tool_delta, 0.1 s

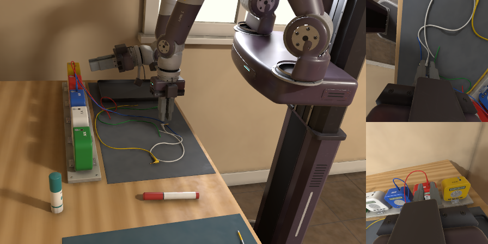R -237 461 1132, -94 21 -28, -29 1 96, 18. L 8 556 1015, 2 100 -7, -93 0 -36, 12. Camera 602, 6 49 87, 99 -11 0

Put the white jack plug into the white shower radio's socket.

R500500500 L500501500500500500500
